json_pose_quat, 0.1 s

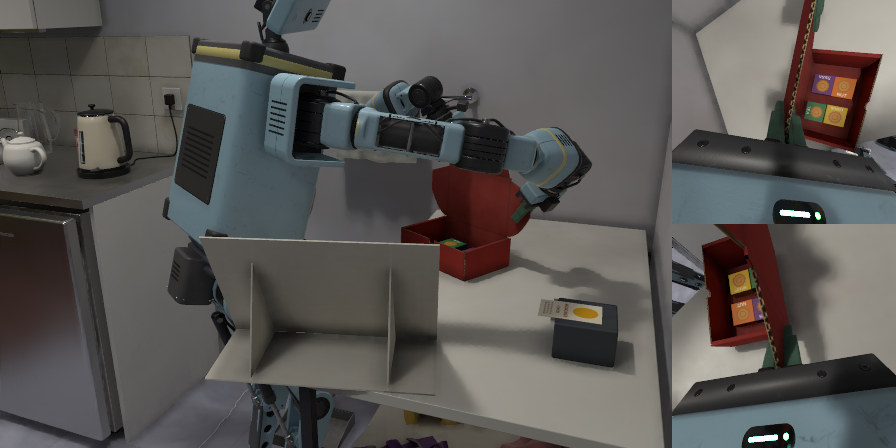R 538 -351 141, -5 62 -78, 100 5 -2, 2. L 521 -171 252, 35 -39 -85, -93 -5 -36, 2. Base. Camera -614 -1395 641, 49 81 -32, 85 -52 -3
{"right": {"position": [0.538, -0.351, 0.141], "rotation": [0.246, -0.652, -0.683, -0.221], "gripper": 0.002}, "left": {"position": [0.521, -0.171, 0.252], "rotation": [0.010, 0.670, -0.690, 0.274], "gripper": 0.002}, "base": [0.000, 0.000, 0.000]}

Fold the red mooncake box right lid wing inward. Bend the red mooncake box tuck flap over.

{"right": {"position": [0.539, -0.351, 0.140], "rotation": [0.250, -0.654, -0.680, -0.218], "gripper": 0.000}, "left": {"position": [0.518, -0.171, 0.248], "rotation": [-0.049, 0.642, -0.693, 0.326], "gripper": 0.000}}
